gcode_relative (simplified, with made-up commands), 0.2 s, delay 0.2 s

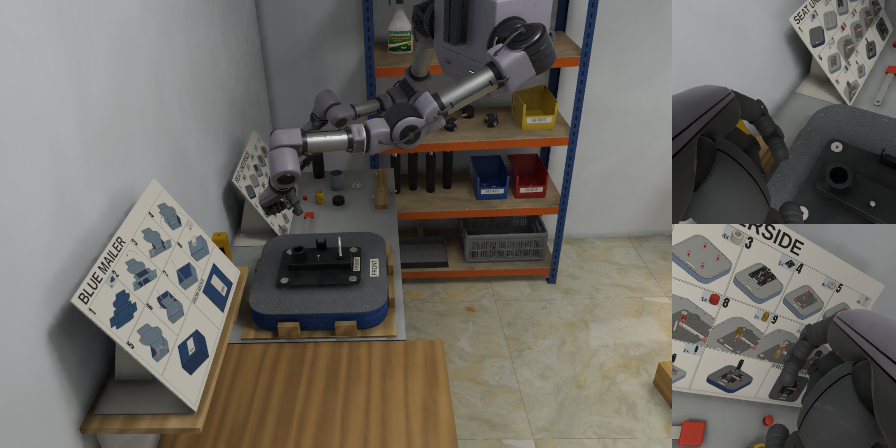R 389 -488 244, -4 5 -100, 63 -78 -7, 19, tips 16 23 108, 23 70 110, 5 44 74, -11 40 66, -27 38 59. L 626 19 340, -33 -5 -94, -44 89 10, 20, tips 16 -22 108, 23 -71 110, 5 -43 74, -11 -40 66, -27 -38 60. Base. Camera 1003 1356 1143, -30 -80 -52, -92 40 -7

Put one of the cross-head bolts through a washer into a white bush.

T1 G91 G1 X0.0 Y0.0 Z0.0 A0.0 B0.0 C0.0 S18.4
T2 G91 G1 X0.0 Y0.0 Z0.0 A0.0 B0.0 C0.0 S19.8
M100 (base) -1.0 -33.2 -3.7
